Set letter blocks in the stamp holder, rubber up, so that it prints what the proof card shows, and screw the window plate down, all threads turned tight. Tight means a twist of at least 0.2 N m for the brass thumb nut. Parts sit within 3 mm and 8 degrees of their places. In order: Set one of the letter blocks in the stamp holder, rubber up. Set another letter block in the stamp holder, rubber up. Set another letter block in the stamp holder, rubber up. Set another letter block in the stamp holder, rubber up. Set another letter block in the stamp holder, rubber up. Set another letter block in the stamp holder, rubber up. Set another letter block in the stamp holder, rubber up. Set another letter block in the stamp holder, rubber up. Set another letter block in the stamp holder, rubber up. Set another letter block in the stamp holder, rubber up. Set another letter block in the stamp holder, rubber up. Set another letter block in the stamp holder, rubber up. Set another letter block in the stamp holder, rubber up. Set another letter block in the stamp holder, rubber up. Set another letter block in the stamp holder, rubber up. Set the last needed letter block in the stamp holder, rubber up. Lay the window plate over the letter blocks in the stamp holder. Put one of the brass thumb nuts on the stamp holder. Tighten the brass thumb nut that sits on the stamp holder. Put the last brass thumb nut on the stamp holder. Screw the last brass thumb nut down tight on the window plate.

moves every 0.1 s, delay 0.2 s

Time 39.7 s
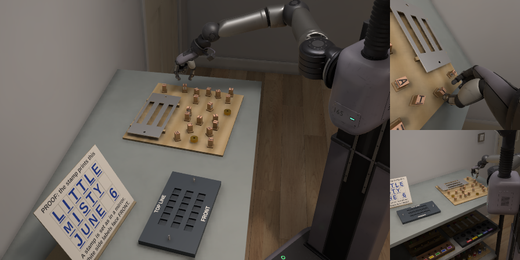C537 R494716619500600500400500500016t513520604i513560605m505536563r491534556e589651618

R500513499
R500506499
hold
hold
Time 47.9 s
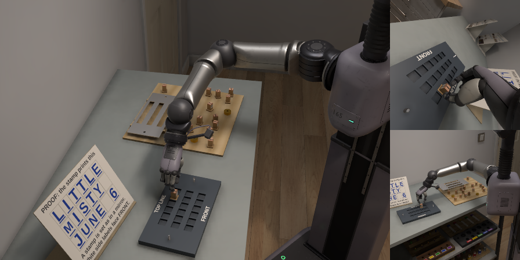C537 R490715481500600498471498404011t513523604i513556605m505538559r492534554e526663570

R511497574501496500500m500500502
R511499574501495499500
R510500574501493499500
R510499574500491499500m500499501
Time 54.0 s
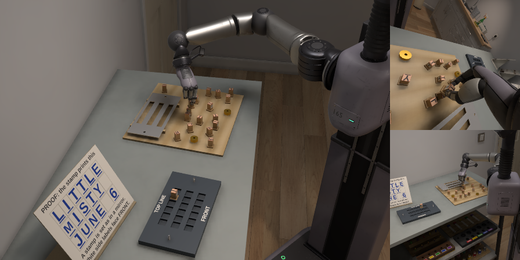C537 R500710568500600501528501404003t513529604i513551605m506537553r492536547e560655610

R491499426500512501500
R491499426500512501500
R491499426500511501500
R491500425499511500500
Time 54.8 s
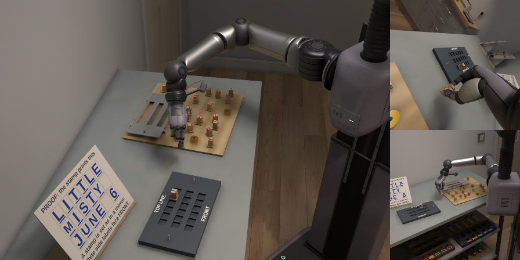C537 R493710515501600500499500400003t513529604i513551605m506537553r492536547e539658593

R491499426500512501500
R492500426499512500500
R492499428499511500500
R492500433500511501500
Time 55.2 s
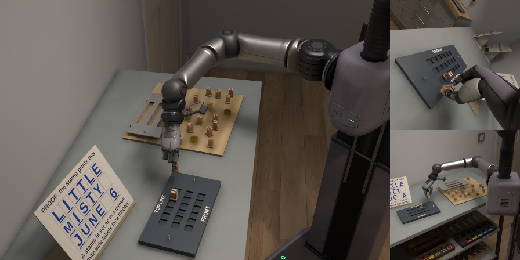C537 R490710492501600501487501401003t513529604i513551605m506537553r492536547e530660580

R494507447500509501500
R496513462500507501500
R498517480
R499516492
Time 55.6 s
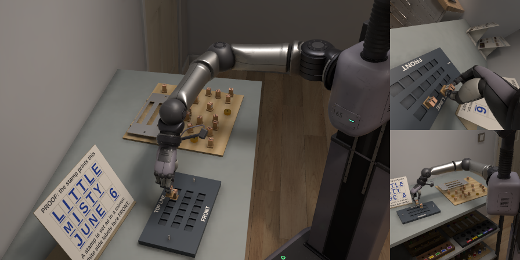C537 R487712468501600500474500403003t513529604i513551605m506537553r492536547e523661557

R500512498
hold
hold
hold
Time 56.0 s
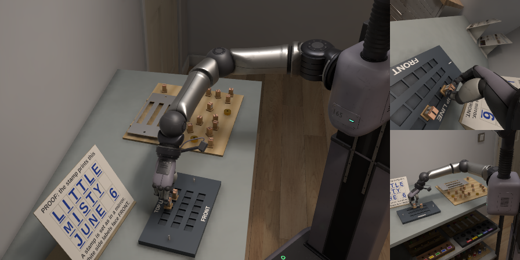C537 R486717466500600500473500404003t513529604i513551605m506537553r492536547e523663555

hold
hold
hold
R502499501
R502499502
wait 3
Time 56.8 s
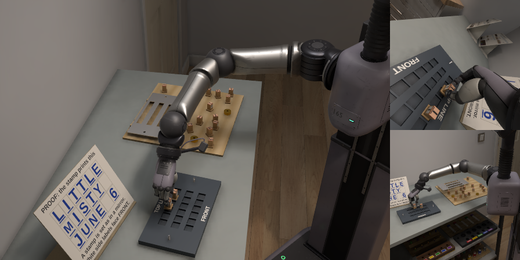C537 R486717466500600500473500404003t513529604i513551605m506537553r492536547e523663555

R502501500499500500500
R502504501498501500500e501507504
R501506501498501500500
R501507501
R501507500
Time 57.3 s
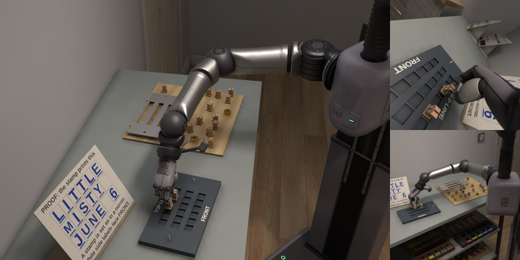C537 R486717467500600499472499404003t513529604i513551605m506537553r492536547e523663556

R501506500
R501505499
hold
hold
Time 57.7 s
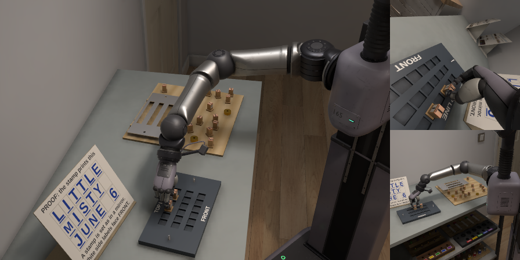C537 R486720467500600498472498404003t513529604i513551605m506537553r492536547e523665556

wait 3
R501501499
hold
hold
Rt501510497i501490497
Rt500503499i500497499
Rt500499500i500501500
Rt500498500i500502500
Rt500497500i500503500
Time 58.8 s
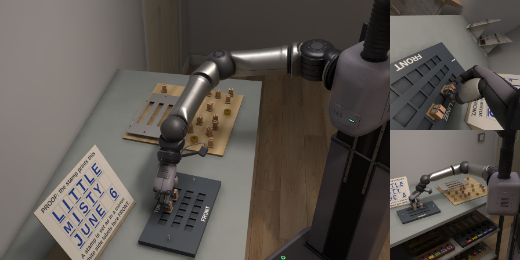C537 R486721467500600498472498404004t513528604i513552605m506537553r492536547e523665556

hold
Rt500498500
Rt500498500m500499504r500499504
R502497500i500501500m500499506
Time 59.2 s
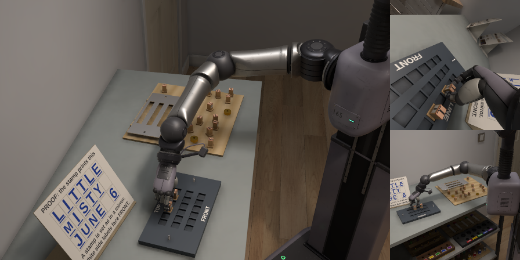C537 R486721466500600498472498404008t512525604i513555605m506537553r492536547e523666556

R502487502m500499506r500499504
R502476507500502500500m500500503r500499505
R505474526500508500500m500500502
R508480548500515500500m499500502
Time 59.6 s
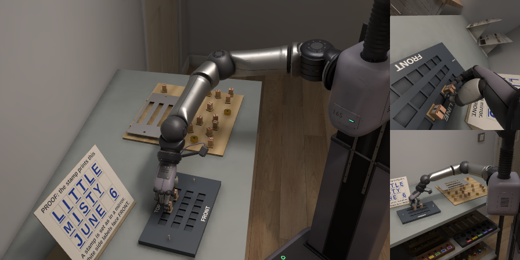C537 R486719467500600498472498404010t512523604i513556605m506536559r492535551e523664557

R511489565500521500500r500500502
R512495571500523500500t500499500m500500502r500500501
R513498572501523500500
R513499571501523500500m500501501
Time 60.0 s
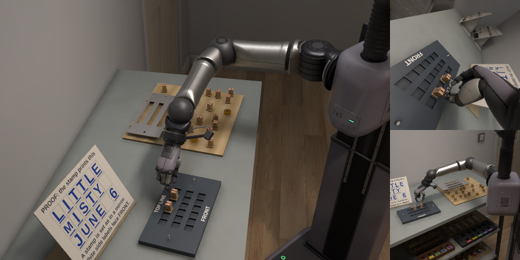C537 R488713481500600498457498410010t512523604i513556605m505536561r492534555e526660571

R513499572501524499500
R512500572501524499500
R512499572501524499500
R512499572501523500500
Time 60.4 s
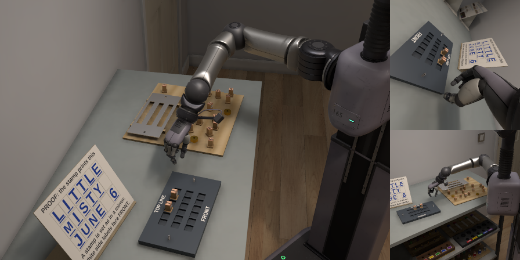C537 R492713507499600498433498426011t512522604i513556605m505537562r492534555e539658593

R512499572501523500500
R512500571501523499500
R511500564501521499500
R509501554501518499500e541487515
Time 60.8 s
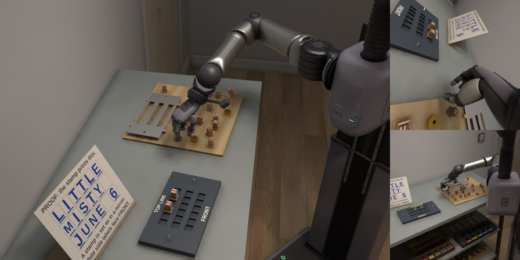C537 R497713537499600499412499452011t512522604i513556605m505537562r492534555e562657611

R506505537501512500500e527487509
R503509521501507500500e512492503
R501509509e503497500
Re500498500
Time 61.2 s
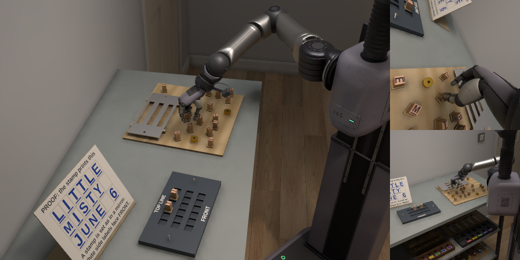C537 R500713554500600500405500470011t512522604i513556605m505537562r492534555e573654615

hold
hold
R500500498
hold
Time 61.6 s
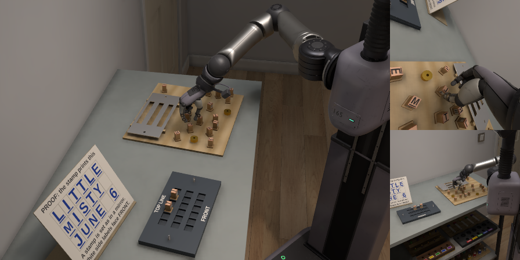C537 R500716557500600500404500472011t512522604i513556605m505537562r492534555e574653615

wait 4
R500499498
hold
hold
R500499499
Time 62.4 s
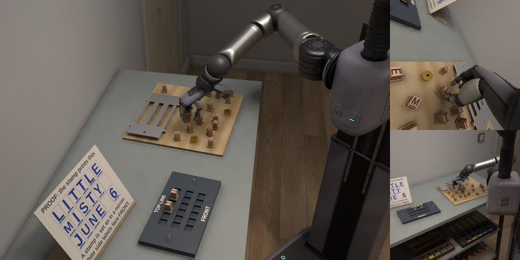C537 R500716556500600500404500472011t512522604i513556605m505537562r492534555e574653615

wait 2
R500504500
R500508500
R500512500
R500513500
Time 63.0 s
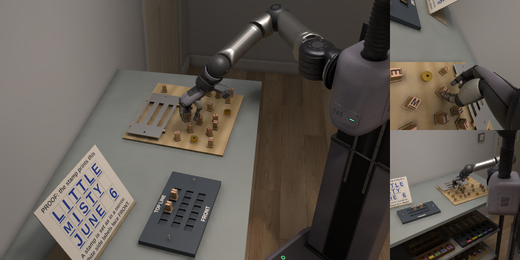C537 R500716556500600500404500472011t512522604i513556605m505537562r492534555e573653615

R500511500
R500507500
R500503499
hold
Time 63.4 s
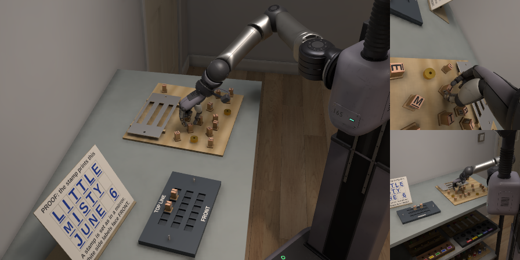C537 R500721557500600500404500472011t512522604i513556605m505537562r492534555e572654615

hold
hold
Rt501505500i500496500
hold
Rt500504500i500496500
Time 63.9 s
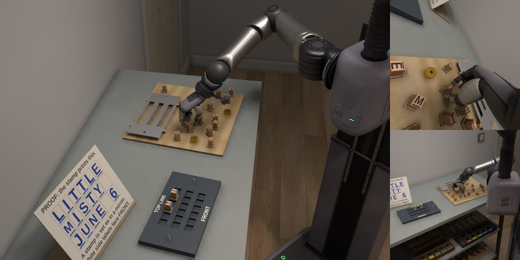C537 R500721557500600500404500472011t512523604i513556605m505537562r492534555e572654615

Rt500504500i500496500
Rt500499500i500499500
Rt501505499i501495499
Rt501510497i502490497m500500497r500500498
Rt501514495i502487495
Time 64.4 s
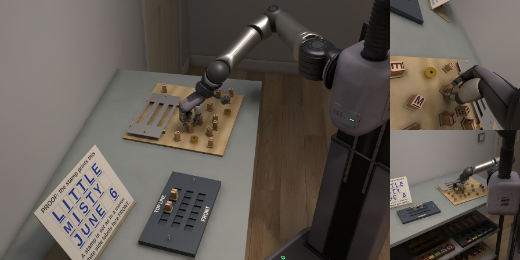C537 R500721557500600500404500472005t513527605i513552606m505537562r492534555e572654615

R500492499r500500497
R500480499t501514495i502487495m500500497
R499471488500502500500r500500498
R496469469500505500500m500500497r500500498
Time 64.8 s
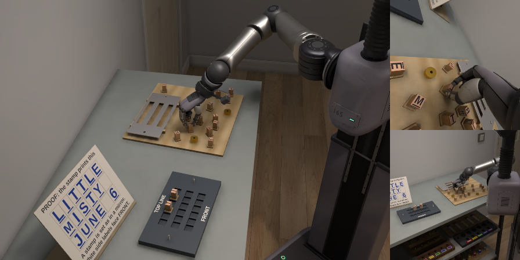C537 R500721557500600500404500472003t513528604i513550605m505537560r492534553e572654615

R492475449500508500500t502514496m500500497r500500498
R489486434500511500500
R488495427500512500500m500500498r500500498
R488498425500513500500
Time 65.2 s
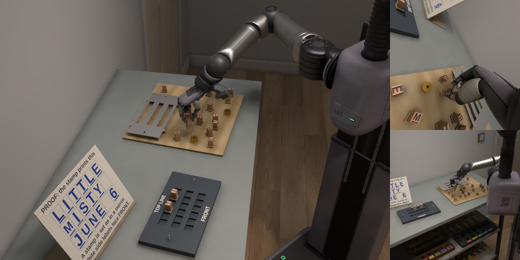C537 R498711548500600500403500477003t512528604i514550605m505537556r492534551e566655613

R489499424500513500500m500501498r500501498
R490499424500513501500e442507431
R490499423500512501500e451509427
R490500424500512500500
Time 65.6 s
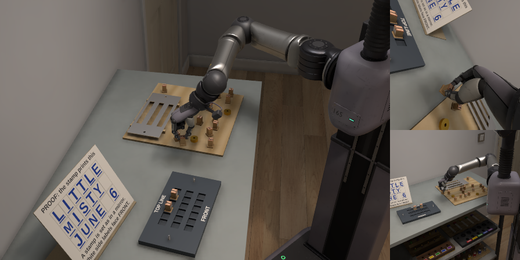C537 R493710519501600500400501495003t513528604i514551605m505538553r492535548e536658589

R490500424500512500500r500501499
R490499424500512501500
R490499425500512501500
R491499426500512501500e498505417
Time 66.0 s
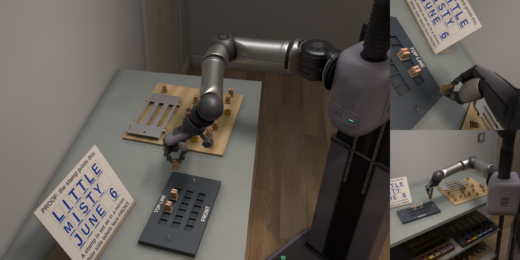C537 R489710495501600500400501508003t513528604i514551605m505538553r492535548e525660568

R492503435500511501500
R495510449499508500500
R497515468499505500500
R499517485
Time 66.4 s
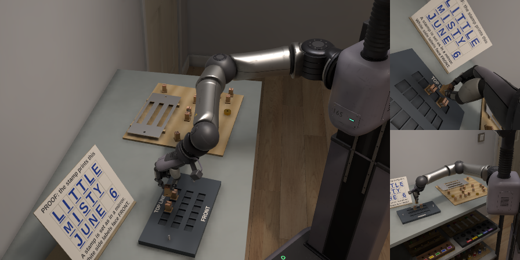C537 R485710469501600501403500523003t513528604i514551605m505538553r492536547e523661538

R500514495
R501508499500500501500
R501503500t503514495
hold
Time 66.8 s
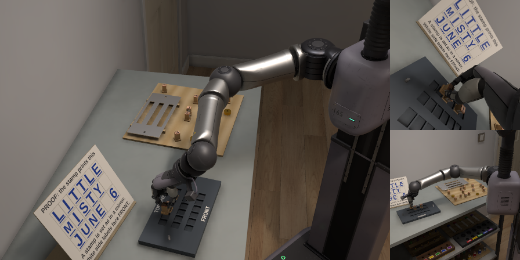C537 R484716461501600500404501528003t513528604i514551605m505538553r492536547e526664528

hold
hold
hold
hold
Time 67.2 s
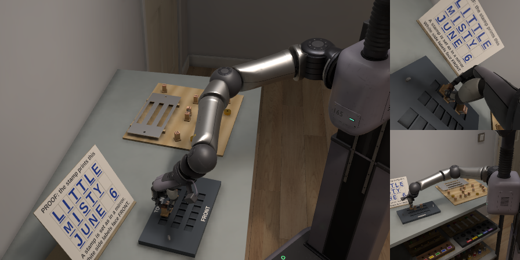C537 R484717461500600500404500528003t514528604i514551605m505538553r492536547e526664528

R502499501
hold
hold
hold
hold
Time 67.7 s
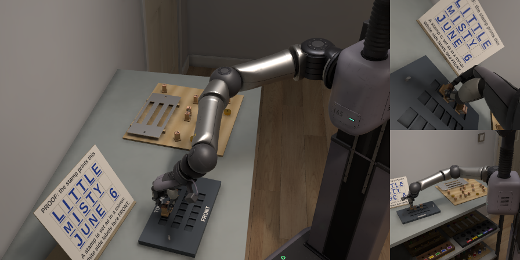C537 R484717461500600500404500528003t514528604i514551605m505538553r492536547e526664528

R502501500501501501500
R502503500
R502505500501501501500
R502506500
R502506500
R502506500
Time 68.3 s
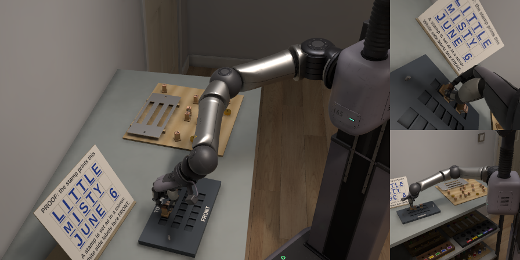C537 R484718461499600501404499529003t514528604i514551605m505538553r492536547e526664527

R501505500
hold
hold
hold
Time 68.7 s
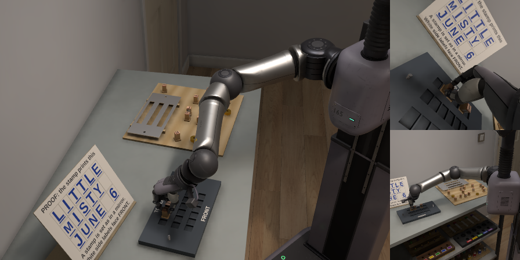C537 R485721461499600501404499529003t514528604i514551605m505538553r492536547e526665527

hold
hold
R501501500
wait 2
Rt501507498i501493498
Rt500499500i500499500
Rt500499500i500501500
Rt500498500i500503500
Rt500497500i500503500
hold
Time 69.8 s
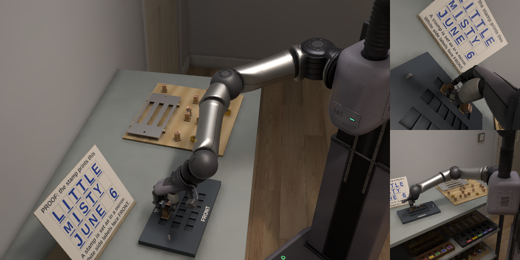C537 R484721461499600501404499529006t513526604i514552605m505538553r492536547e526665527

Rm500499502r500499502
Rt499498500i499501500m500500505r500499504
R501492500i499501500m500500505r500498505
R501480502500499500500m500500503r500499505
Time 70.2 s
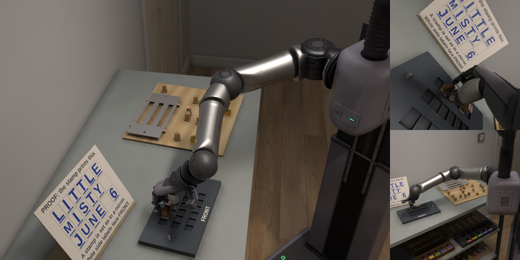C537 R484721461499600501404499529009t513524604i514555605m505538553r492536547e526665527

R499474515500495500500m500500502r500499504
R495477538500488500500m500500502r500500503e489491551
R491485559500483500500
R489492571500479500500m500500502
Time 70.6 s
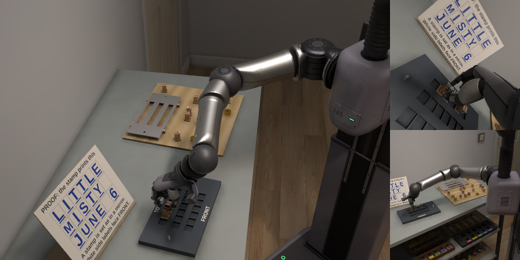C537 R484716462499600501404499527011t513523604i513556605m505537558r492534554e525663530

R492497573500478500500m500500502
R496498573500478500500
R499499574500478500500m500500501
R502499575500478499500m500500501
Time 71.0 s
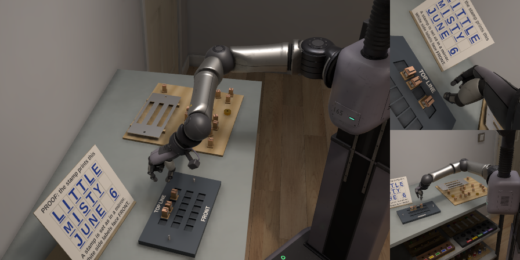C537 R480713489499600501400499500011t512523604i513556605m505537561r492534555e525659565

R505499575500478499500
R508499574500479499500m500499501
R510499574500479500500
R513499573500479500500
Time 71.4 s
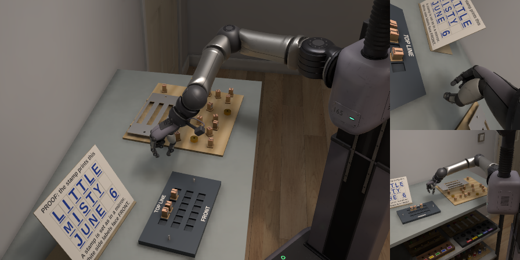C537 R480713512499600500403499476011t512523604i513556605m505537562r492534555e534657587

R516499573500479500500
R518499572500479500500
R520499572501479500500
R522499571501479500500
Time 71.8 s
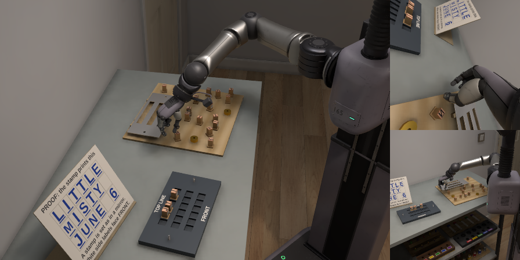C537 R485713539499600500413499451011t512523604i513556605m506536562r492534555e554655606

R525499570501479500500
R528499568500480499500
R530499567500480499500
R532499566500480499500
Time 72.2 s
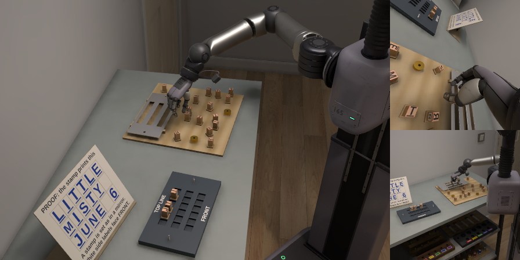C537 R494713568499600500430500429011t512523604i513556605m506536562r492534555e577655616

R533499565500480500500
R535499563500481500500
R534500559500482500500
R531500553501484500500
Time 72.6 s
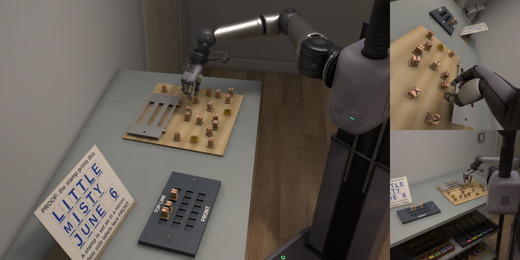C537 R503712589500600500446500416011t512523604i513556605m506536562r492534555e587659618

R523502541501487500500
R515508525501492499500
R507510512501496499500
R503508504
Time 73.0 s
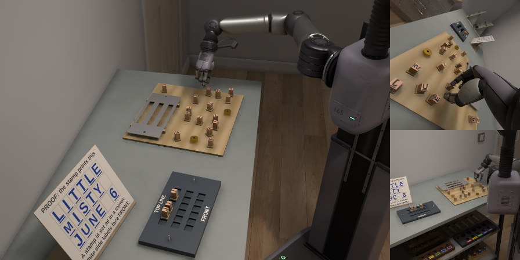C537 R515713611499600500465499406011t512523604i513556605m506536562r492534555e592661618

hold
hold
hold
hold
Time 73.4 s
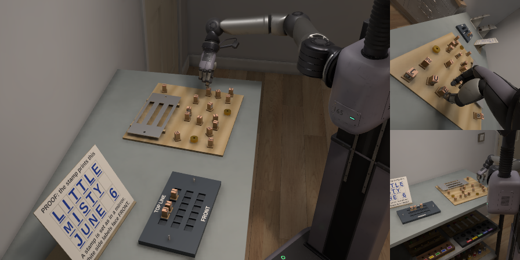C537 R517716613500600500467500406011t512523604i513556605m506536562r492534555e592661618

hold
R499499497
R498499497
hold
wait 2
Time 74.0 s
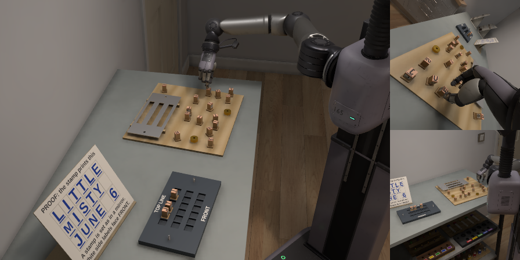C537 R516716612500600500467500406011t512523604i513556605m506536562r492534555e592661618

R500504499
R500508499
R500512499
R500513499
R500510499
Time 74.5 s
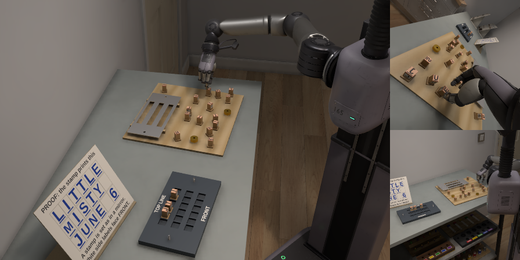C537 R516717612500600500467500406011t512523604i513556605m506536562r492534555e592661618

R500507499
hold
hold
hold
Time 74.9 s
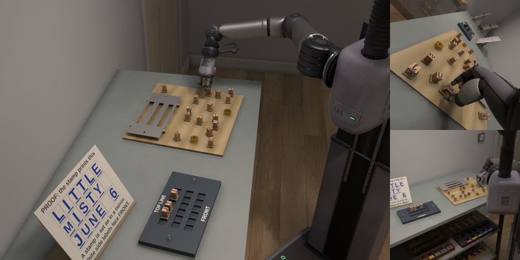C537 R516721613500600500467500406011t512523604i513556605m506536562r492534555e591663618

Rt500504500i500496500
Rt500505500i500495500
Ri500495500
Rt500504500i501494500
Rt500502499i500497499
